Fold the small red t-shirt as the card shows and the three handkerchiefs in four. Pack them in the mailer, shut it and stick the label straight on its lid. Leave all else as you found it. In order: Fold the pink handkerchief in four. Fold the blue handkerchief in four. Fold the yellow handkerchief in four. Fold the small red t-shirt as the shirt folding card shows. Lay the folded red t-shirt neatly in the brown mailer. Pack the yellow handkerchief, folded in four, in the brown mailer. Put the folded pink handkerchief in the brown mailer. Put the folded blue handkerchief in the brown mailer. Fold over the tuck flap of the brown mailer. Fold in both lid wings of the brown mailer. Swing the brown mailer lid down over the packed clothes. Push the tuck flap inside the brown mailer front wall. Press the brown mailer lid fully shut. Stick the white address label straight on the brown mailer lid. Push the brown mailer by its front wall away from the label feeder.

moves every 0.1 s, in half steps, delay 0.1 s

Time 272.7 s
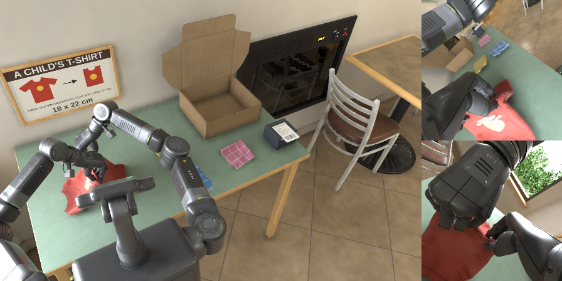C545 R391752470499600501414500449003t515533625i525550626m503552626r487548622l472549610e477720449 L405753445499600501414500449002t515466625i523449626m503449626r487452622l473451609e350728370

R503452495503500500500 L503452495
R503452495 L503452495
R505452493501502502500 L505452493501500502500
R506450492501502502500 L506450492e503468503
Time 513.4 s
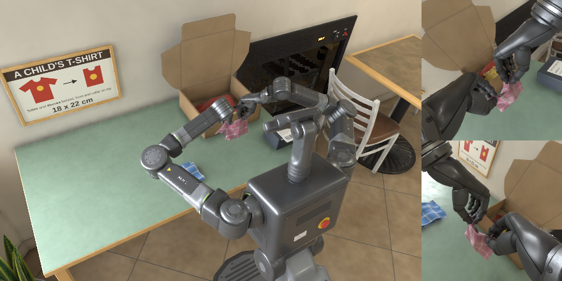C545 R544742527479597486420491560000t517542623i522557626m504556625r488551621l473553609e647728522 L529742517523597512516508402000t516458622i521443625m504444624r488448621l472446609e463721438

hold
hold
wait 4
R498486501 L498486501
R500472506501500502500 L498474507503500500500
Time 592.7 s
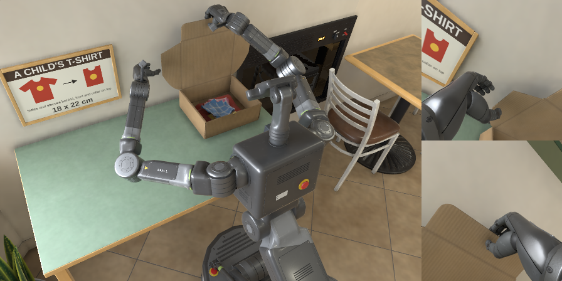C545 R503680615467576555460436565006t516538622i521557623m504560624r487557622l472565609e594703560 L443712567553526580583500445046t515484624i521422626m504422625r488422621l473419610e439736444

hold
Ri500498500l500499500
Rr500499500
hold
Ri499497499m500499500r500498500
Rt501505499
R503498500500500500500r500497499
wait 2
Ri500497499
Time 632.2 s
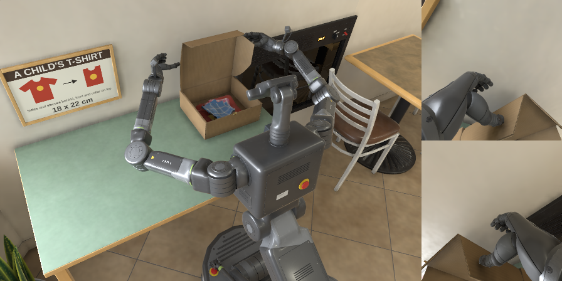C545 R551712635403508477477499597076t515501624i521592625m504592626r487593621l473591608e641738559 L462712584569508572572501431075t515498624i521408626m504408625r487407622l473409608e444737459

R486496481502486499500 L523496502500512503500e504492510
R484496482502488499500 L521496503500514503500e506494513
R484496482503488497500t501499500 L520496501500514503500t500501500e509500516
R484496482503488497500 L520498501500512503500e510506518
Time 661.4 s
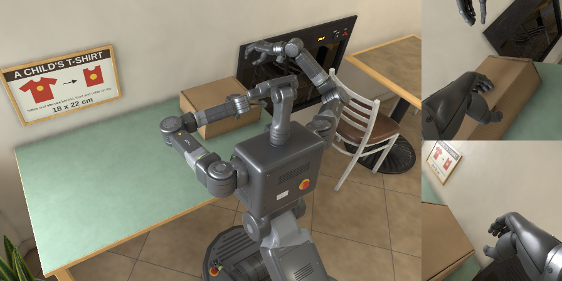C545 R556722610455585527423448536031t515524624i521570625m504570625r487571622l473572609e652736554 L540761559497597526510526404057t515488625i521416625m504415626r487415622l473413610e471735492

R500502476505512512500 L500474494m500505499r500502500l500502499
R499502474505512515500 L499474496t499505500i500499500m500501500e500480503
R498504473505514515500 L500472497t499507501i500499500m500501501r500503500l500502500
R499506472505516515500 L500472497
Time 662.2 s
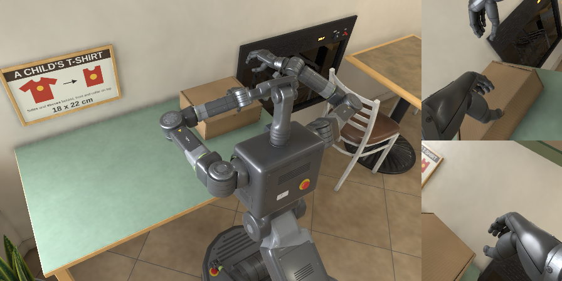C545 R556725600446572543443431545031t515524624i521570625m504570625r487571622l473572609e664739546 L540750559498596527509527404048t515484624i521421625m504421625r487422622l473420609e471729492

R498508470508510509500 L482472494506504500500t500496500i500505500m500507500r500506499l500504500
R499508469509510508500 L476472494506504500500t500497500i500504500m500505500r500505500l500504500
R499510469509508508500 L471472494506504500500t500494500i500506500m500506500l500506500
R499508472507508508500 L467472492506504500500t500496500m500505500r500505500
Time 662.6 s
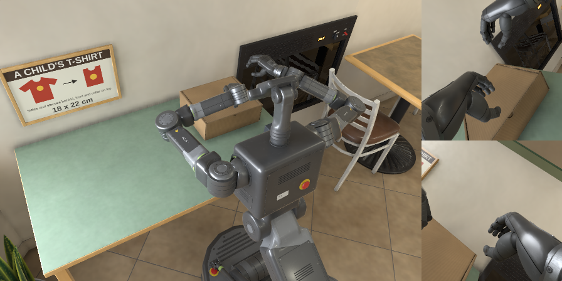C545 R556727594445566551451425544031t515524624i521570625m504570625r487571622l473572609e667741543 L535744558498595530506530405036t515479624i521427625m504427625r487429622l473426609e467727489

R499510472507510508500 L461474492t500495500i500506500m500506500r500505500l500506500
R498508473507510508500 L459476493504502499500t500496500i500505500m500505500r500505500
R499510474508510506500 L457478493506504500500t500494500i500506500m500506500r500505500l500505500
R500508479508508506500 L457480493t500490500m500505500r500505500l500505500e467494468
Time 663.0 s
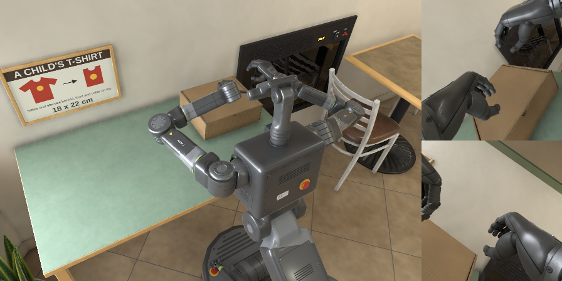C545 R556729589446560558458420543031t515524624i521570625m504570625r487571622l473572609e667746541 L527739557499594534504534406023t515473624i521434625m504435625r487435622l473432609e460726483

R500508479507508508500e498518494 L457480493503502500500t500496500i500505500m500505500r500505500l500505500e470492468
R499506480505506506500e497518497 L459482493504502499500t500496500i500505500m500505500r500505500l500505500
R500506482505506503500e495522497 L461484492504502499500t500496500i500505500m500505500r500505500l500505500
R500506484504506505500e493522495 L462488493503502500500i500505500m500505500r500505500l500505500
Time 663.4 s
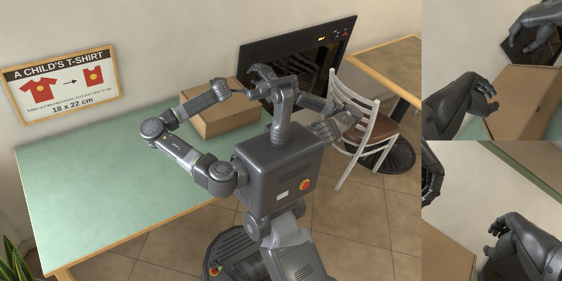C545 R556731586446555564464417542031t515524624i521570625m504570625r487571622l473572609e666750540 L518736556500593536503536407011t515466625i521440625m504441625r487441622l473439609e454726477

R499504487504504505500 L468488494t500495500i500505500m500505500r500505500l500505500
R501502492 L482492494503502500500t499495500i500505500m500505500r500505500l500505500
R500500494501502502500 L493496498t499495500i500506500m500505500r500505500l500505500
L499498498500500500500t500495500m500504500
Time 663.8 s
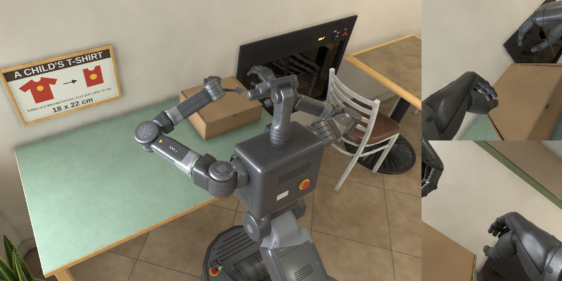C545 R556732584446553566467415541031t515524624i521570625m504570625r487571622l473572609e666753539 L513734556500593537501537407000t515460625i521446626m504447626r487447622l473445609e451726473

Lt501495498i500504499m500502499
Lt501489496i500506497m500503498
Lt501489496i500507497 B495499500
Lt501496499i500503499m500501500 B484498500
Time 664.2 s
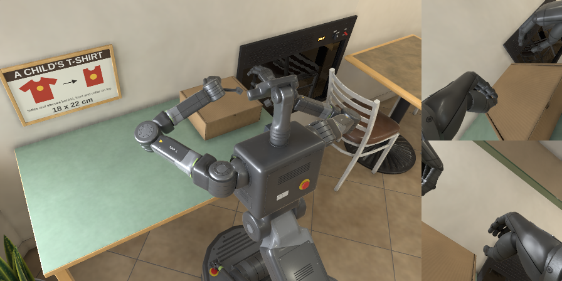C545 R556732584446553566467415541031t515524624i521570625m504570625r487571622l473572609e666753539 L513735556500593537502537407000t515457624i522448625m504450625r487449622l473447609e452726473

B472497500
B461495500
B452493499
B445493499
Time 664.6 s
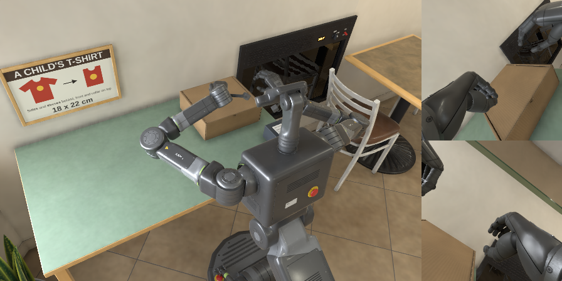C545 R567732571446552566467415541031t515524624i521570625m504570625r487571622l473572609e677752526 L524734542500593537501537407000t515458624i522448626m504450625r487449622l473447609e462725460

B440492499
B438492500
B436492500
B439492499
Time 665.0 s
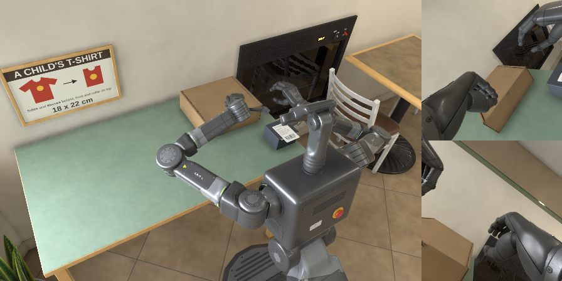C545 R584732549446553566467415541031t515524624i521570625m504570625r487571622l473572609e693753505 L542734521500593537501537407000t515458624i522448626m504450625r487449622l473447609e479726439

B442492499
B449493500
B458495500
B467496500
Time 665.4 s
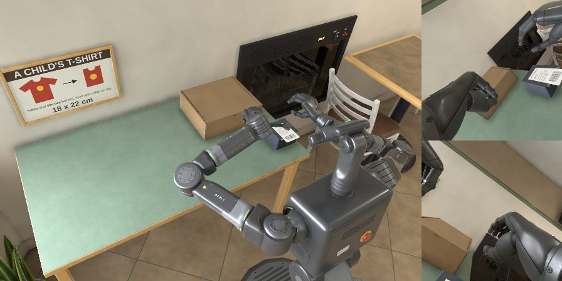C545 R600732531446552566468415541031t515524624i521570625m504570625r487571622l473572609e708753487 L557734503499593537501537407000t515458624i522448626m504450625r487449622l473447609e494726421

B479497500
B490499500
hold
hold
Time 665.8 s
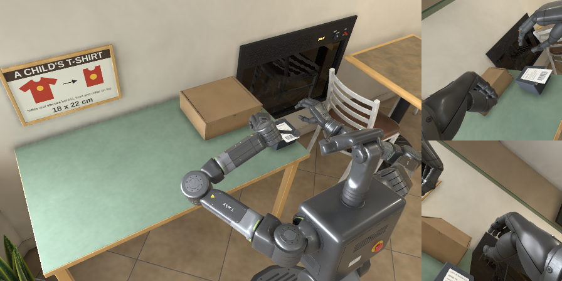C545 R603732527447552566467415541031t515524624i521570625m504570625r487571622l473572609e711753482 L560734498500593537501537407000t515458624i522448626m504450625r487449622l473447609e498726416

hold
hold
hold
hold
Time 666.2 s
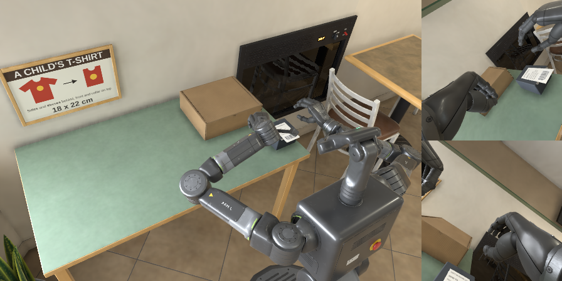C545 R603732527447553566467415541031t515524624i521570625m504570625r487571622l473572609e712753482 L560734499500593537501537407000t515458624i522448626m504450625r487449622l473447609e497726417

hold
hold
R503508492501502502500
R507518486504502502500
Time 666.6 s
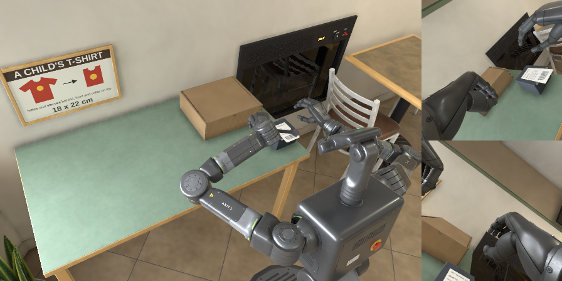C545 R603733527447552567468415541031t515524624i521570625m504570625r487571622l473572609e712754481 L560735499500593537501537407000t515458624i522448626m504450625r487449622l473447609e497726417

R510526481505502503500 Lt500496499
R510532481505504503500
R509538479507504505500
R509540479507504505500
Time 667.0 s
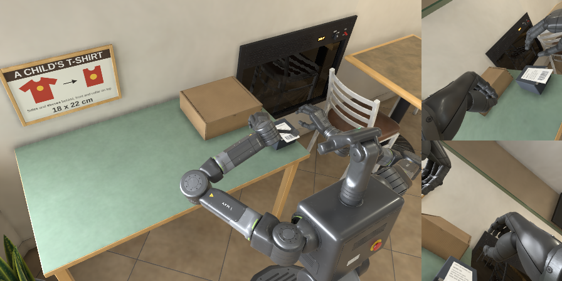C545 R605740523447548570471412538031t515524624i521570625m504570625r487571622l473572609e714759476 L560734499500593537501537407000t515458624i522448626m504450625r487449622l473447609e497726416

R510544481507506505500
R510546484508506506500e504540459
R508552485508506506500e502544453
R505552488510504505500
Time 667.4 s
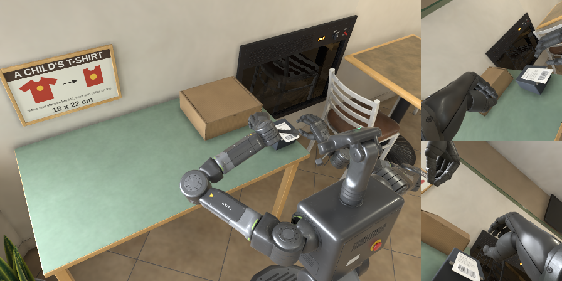C545 R607750520448542575477409534031t515524624i521570625m504570625r487571622l473572609e715768467 L560734499500593537501537407000t515458624i522448626m504450625r487449622l473447609e497726416

R505552488511506506500 L500498497
R505552490511506506500
R503550492511506506500
R502546493510504505500
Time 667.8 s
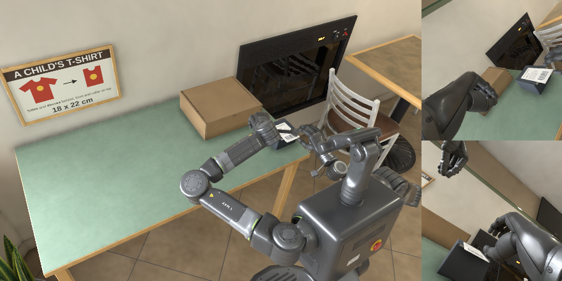C545 R609761519449533580482406528031t515524624i521570625m504570625r487571622l473572609e713779454 L560734499500593537501537407000t515458624i522448626m504450625r487449622l473447609e498726417

R499542496507504505500e488528468
R496536501505504503500
R492528507504502502500
R492522509504502502500
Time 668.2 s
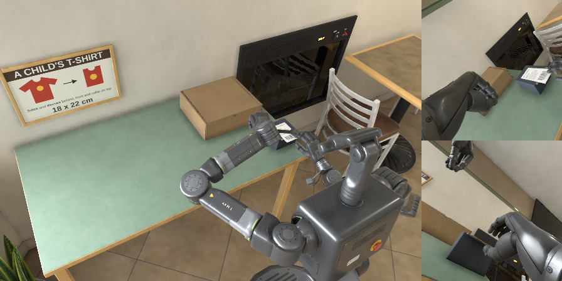C545 R608770519451529582485404525031t515524624i521570625m504570625r487571622l473572609e710785449 L560734499500593537501537407000t515458624i522448626m504450625r487449622l473447609e498726417

R495510507
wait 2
R500498497
R499498498t500501500r500498500l500499500
R497498503t501505499i500497499m500498499
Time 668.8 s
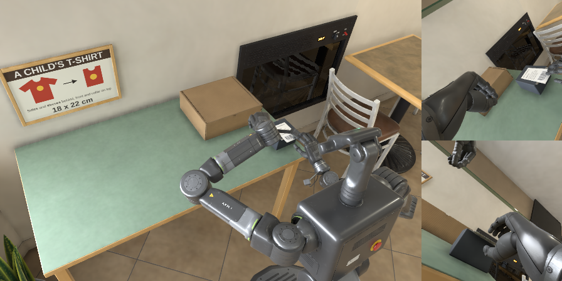C545 R607771520451527583486404523031t515524624i521570625m504570625r487571622l473572609e709786448 L560734499500593537501537407000t515458624i522448626m504450625r487449622l473447609e498726417

R495498507t500502500i500498500m500497500r500497500l500498500
R492496509t500501500i500499500m500499500r500497500l500497500
R491496511t500504499i500498500m500499500r500496500l500495500
R492496512t500503500i500496500m500496500r500496500
